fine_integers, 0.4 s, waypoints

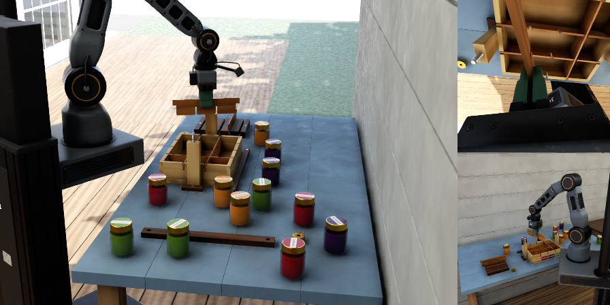R 370 -166 995, 1 0 -100, -60 -80 0, 3. Base. Camera -873 -1470 1492, 67 65 -34, 70 -72 1
36981,-16583,99530,29799,-9943,143,336,0,0,0

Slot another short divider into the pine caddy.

33029,-19475,92725,28137,-13812,96,36,5,-2,2
